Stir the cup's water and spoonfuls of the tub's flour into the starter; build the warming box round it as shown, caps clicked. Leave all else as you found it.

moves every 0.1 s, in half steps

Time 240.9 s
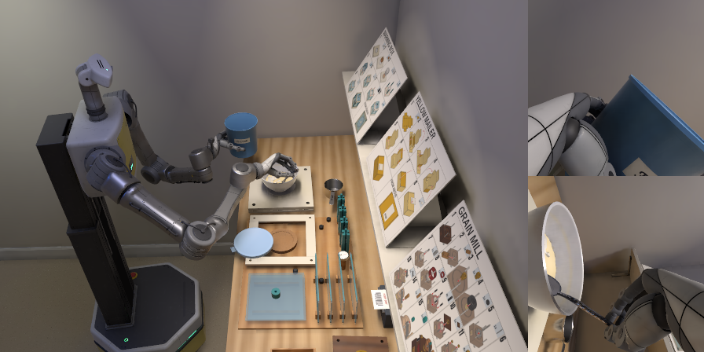C539 R507810641584554498527462588002t517542634i525560635m506560634r489557631e424796540 L452815710592523531532500405104t508514630i525378628m507379630r489381629e350848706

R513496520t493518493 Lt493473502i500516505
R507496525t493518493 Lt493473502
R498496527t493519493 Lt493473502r500510503
R490498523t493518493r500498499 Lt493473502
R482498519t493519493 Lt493473502
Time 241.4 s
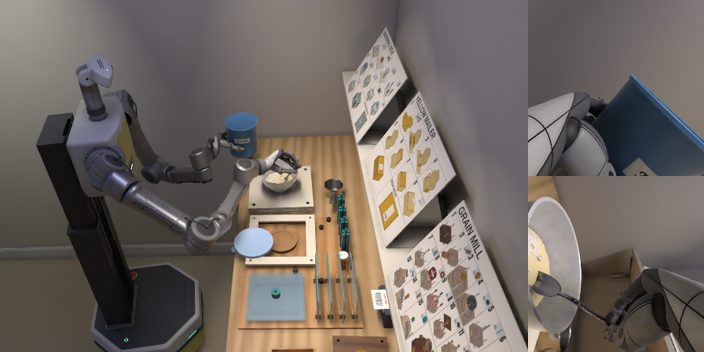C539 R510810647584554498527462589002t517542634i525560635m506560634r489557631e427797546 L452815710592523531532500405104t508514630i525378628m507379630r489381629e350848706

R475498514t493519493 Lt494473502r500509502
R474498505t493519493 Lt494473502
R472498499t493519492 Lt494473502
R474498490t493519492e495496486 Lt494473502r500510503
R479496483t493519492 Lt494473501r501511503
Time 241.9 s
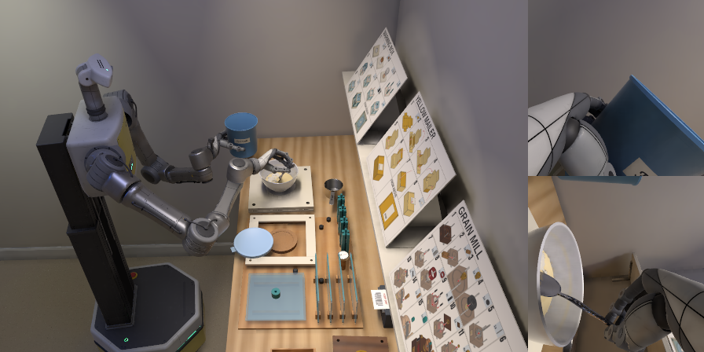C539 R503810648584553498526462588002t517542634i525560635m506560634r489557631e425798545 L452815710592523531532500405104t508514630i525378628m507379630r489381629e350848706

R487496477t493518493 Lt494473502
R495498474t493518493 Lt494473501r500510503
R505498474t493518493r499498499 Lt494474501
R513498477t493518493 Lt494474501
R512498483t493518493 Lt494474502r500509503
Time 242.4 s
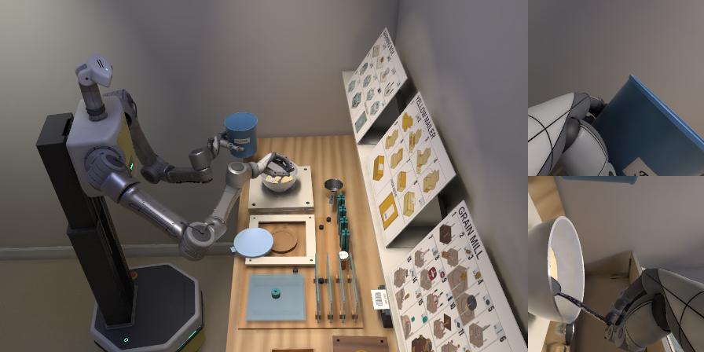C539 R503810642584553498526462588002t517542634i525560635m506560634r489557631e423796539 L452815710592523531532500405104t508513630i525377628m507379630r489381629e350848706

Rt493518493r500499500 Lt494474502
Rt493518492 Lt494474502
Rt493518492 Lt494474501
Rt493518493r500497499 Lt494474501
Rt493518493m500497498 Lt494474501
